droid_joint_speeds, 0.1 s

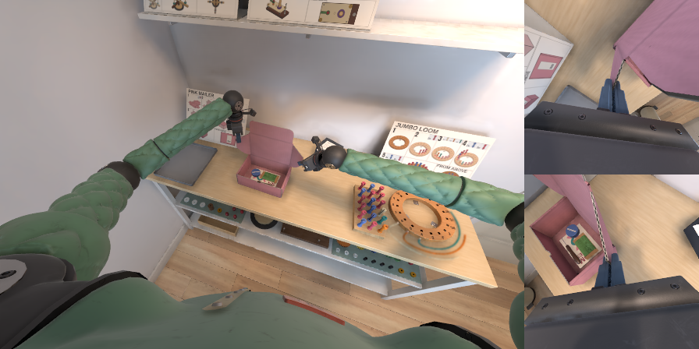R joints 59 49 -83 114 43 -45 30, 749 -92 167, 49 47 -74, 70 -71 2, 2. L joints 50 36 -51 93 58 -101 -30, 834 226 200, 3 -1 -100, -95 -31 -3, 2. Torso joints 847. Head 8 50. Camera 141 10 801, 63 9 -78, 14 -99 0

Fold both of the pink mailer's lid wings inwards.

[-0.40, -0.28, 0.29, 0.21, -1.08, -0.94, 1.26, 1.00, -0.20, -0.02, 0.19, 0.21, -0.17, -0.06, 1.12, 1.00, 0.000, 0.00, 0.00]
